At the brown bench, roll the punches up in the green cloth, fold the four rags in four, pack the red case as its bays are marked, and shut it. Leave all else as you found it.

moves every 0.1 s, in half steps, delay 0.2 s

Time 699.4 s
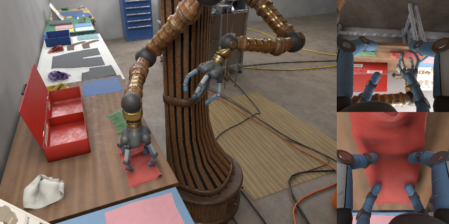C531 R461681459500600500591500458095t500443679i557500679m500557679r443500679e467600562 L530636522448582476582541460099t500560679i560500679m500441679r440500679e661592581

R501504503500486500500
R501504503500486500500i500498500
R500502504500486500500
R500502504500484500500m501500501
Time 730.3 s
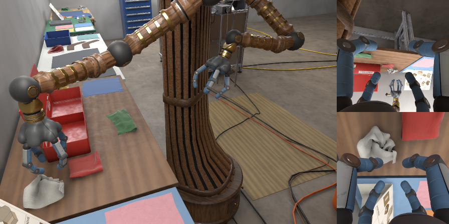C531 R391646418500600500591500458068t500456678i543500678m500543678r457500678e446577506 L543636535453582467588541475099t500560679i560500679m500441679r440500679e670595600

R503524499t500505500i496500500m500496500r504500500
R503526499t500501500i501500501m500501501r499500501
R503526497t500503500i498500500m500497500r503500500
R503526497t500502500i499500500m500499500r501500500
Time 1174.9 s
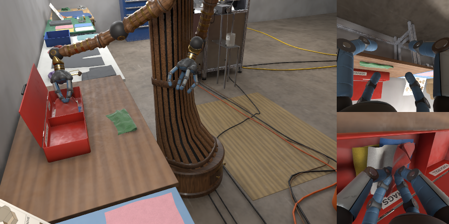C531 R340668581519583448454461420005t500488680i512504681m501513682r488497680e426579622 L512659595462581455591542498099t500560679i559500679m500441679r440500679e553629726

R503496503515500506500t500498499i502496499m499501498r497503500
R503496503515500506500t500492499i508496499m499507498r491503500
R503496503513500505500t500496499i505497499m499505499r494503500
R501496503512500507500t500491499i511499499m499509500r490502499
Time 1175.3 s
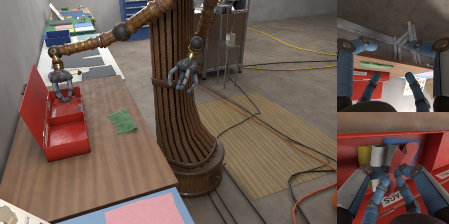C531 R340668582516590459455469416012t500484679i516500679m501516678r484500679e429581626 L512659595462581455591542498099t500560679i559500679m500441679r440500679e553629726

R503498503514500507500t500496500i505501500m500504501r496499500
R502496505513500505500t500493501i508502501m500508501r493498500
R501494503511500504500i504501501
R500494504509500504500t500492501i508501501m500509501r492500501
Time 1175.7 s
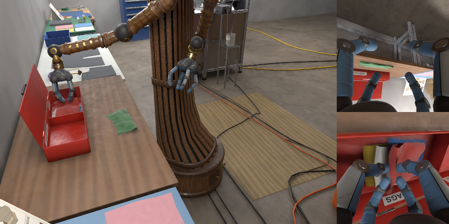C531 R340668583511594468457476413028t500476678i524499678m500523678r476501678e432583629 L512659595462581455591542498099t500560679i559500679m500441679r440500679e553629726

R500496504509500504500t500497501i503500501m500503501r497500501
R500496504509500504500t500493500i507500500m500507500r493500500
R503494503509500504500t500498500i503500500m500502500r497500500
R502496505509500504500t500493500i507500500m500507500r492500500
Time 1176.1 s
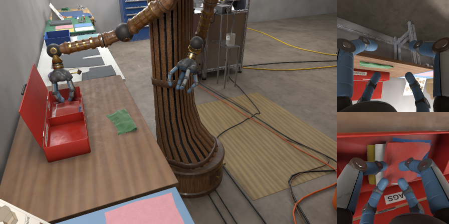C531 R339667584509596475457481412042t500469679i531500679m500531679r469500679e432583630 L512659595462581455591542498099t500560679i559500679m500441679r440500679e553629726

R502496505511500504500t500498500i502500500m500503500r497500500
R500496504511500504500t500494500i507500500m500507500r493500500e500504494
R501494503509500504500t500499500i502500500m500502500r498500500
R503496503509500504500t500493500i507500500m500507500r493500500
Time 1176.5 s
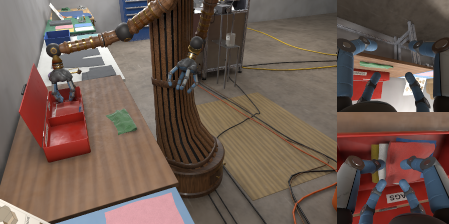C531 R339667585506598483457487410054t500463679i536500679m500536679r463500679e432583631 L512659595462581455591542498099t500560679i559500679m500441679r440500679e553629726

R502496505509500504500i506500500m500506500
R501496503506500502500r495500500
R502496501
hold
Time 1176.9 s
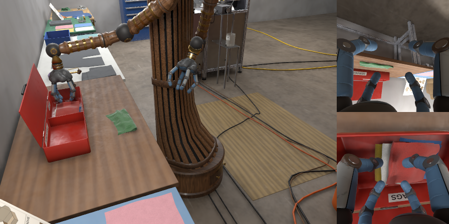C531 R338667586504599490458492410067t500456679i543500679m500543679r457500679e433584631 L512659595462581455591542498099t500560679i559500679m500441679r440500679e553629726

hold
R504476500502500501500
R504454500
R503442499
R508446496502500501500
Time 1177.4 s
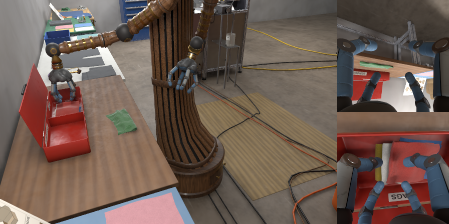C531 R338665586504599491457493410069t500456679i545500679m500545679r455500679e432583631 L512659595462581455591542498099t500560679i559500679m500441679r440500679e553629726

R528456487504500501500
R550466476504500501500
R562470470504498501500
R565472469504498500500
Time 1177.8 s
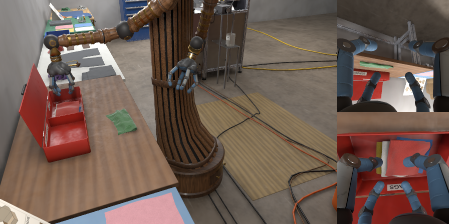C531 R341654585503600493457494410069t500456679i545500679m500545679r455500679e433582635 L512659595462581455591542498099t500560679i559500679m500441679r440500679e553629726

R563474468504500500500e521522506
R556474470
R537484482503500499500
hold
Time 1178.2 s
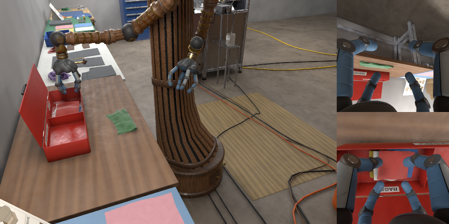C531 R354648578501600496458497409069t500456679i545500679m500545679r455500679e439587639 L512659595462581455591542498099t500560679i559500679m500441679r440500679e553629726

hold
hold
R527500491500486500500t500498500i502500500m500502500r498500500
R550500480499470502500
